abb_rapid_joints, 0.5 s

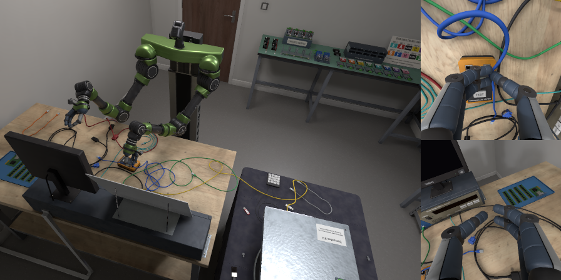R joints 29 40 115 50 -97 95, 676 -434 1131, 79 -26 -55, -34 -94 -6, 9, tips 0 -14 145, 12 12 147, -12 12 147. L joints -30 42 84 -12 -79 -167, 684 -90 926, 14 -3 -99, 96 -24 14, 0, tips 0 7 144, 12 -6 144, -12 -5 143. Torso joints 480. Base. Camera 1512 505 2107, -70 -11 -70, -24 97 8
T_ROB_R: MoveAbsJ [29.5,39.8,115.3,50.1,-97.2,95.0], vmax, fine, tool0;
T_ROB_R: g_MoveTo 9.3;
T_ROB_R: Set_thumb [0.0,-14.1,145.2];
T_ROB_R: Set_index [11.5,12.5,146.6];
T_ROB_R: Set_middle [-11.5,12.1,146.7];
T_ROB_L: MoveAbsJ [-29.6,42.0,84.0,-11.9,-79.2,-167.2], vmax, fine, tool0;
T_ROB_L: g_MoveTo 0.0;
T_ROB_L: Set_thumb [0.0,7.0,143.7];
T_ROB_L: Set_index [11.5,-5.9,143.7];
T_ROB_L: Set_middle [-11.5,-4.7,142.9];
Set_torso [479.5];
Set_base [0.0,0.0,0.0];

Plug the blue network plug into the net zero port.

T_ROB_R: MoveAbsJ [44.5,36.3,118.0,57.7,-94.6,123.2], vmax, fine, tool0;
T_ROB_R: g_MoveTo 0.0;
T_ROB_R: Set_thumb [0.0,-6.6,145.2];
T_ROB_R: Set_index [11.5,4.8,146.7];
T_ROB_R: Set_middle [-11.5,4.3,146.8];
T_ROB_L: MoveAbsJ [-29.6,42.0,84.1,-11.9,-79.3,-167.3], vmax, fine, tool0;
T_ROB_L: Set_thumb [0.0,-5.0,137.6];
T_ROB_L: Set_index [11.5,5.0,137.8];
T_ROB_L: Set_middle [-11.5,5.7,137.4];
